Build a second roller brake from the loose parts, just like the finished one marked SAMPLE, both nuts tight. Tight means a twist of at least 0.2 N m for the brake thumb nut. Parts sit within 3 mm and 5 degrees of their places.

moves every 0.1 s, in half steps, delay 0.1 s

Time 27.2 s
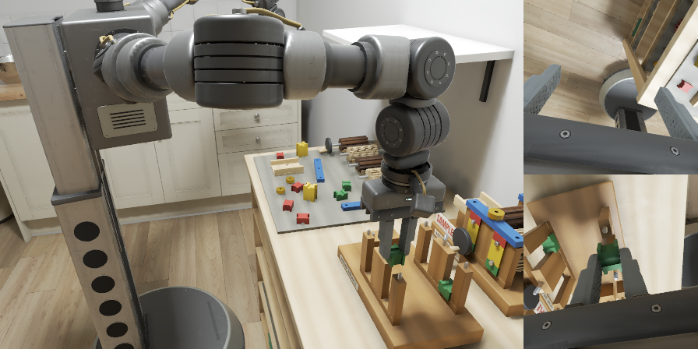C527 R549607377500600500402499482023e492525361 L505593609500600500531500405110e450504628

hold
hold
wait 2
R500500500
R500502500499500502500
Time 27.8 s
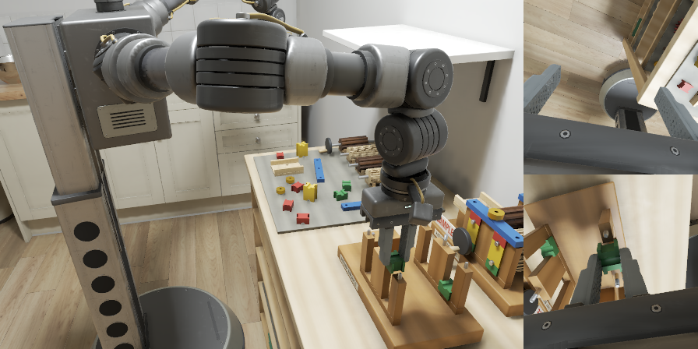C527 R549610377500600499402500482023e493526361 L505593609500600500531500405110e450504628

R500506500
R500508500
R499508502
R500506500
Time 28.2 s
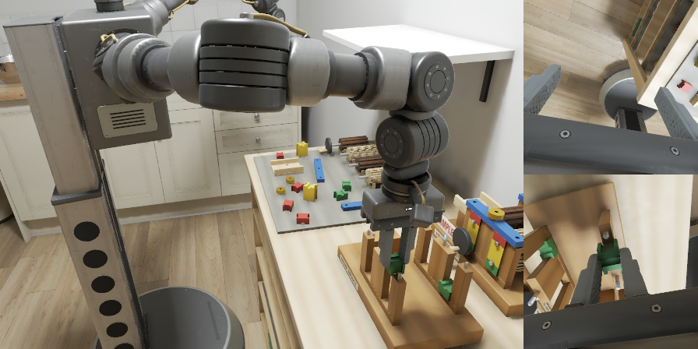C527 R549611377499600499402499482023e494526362 L505593609500600500531500405110e450504628

R500506500
R500506500
hold
R500502500
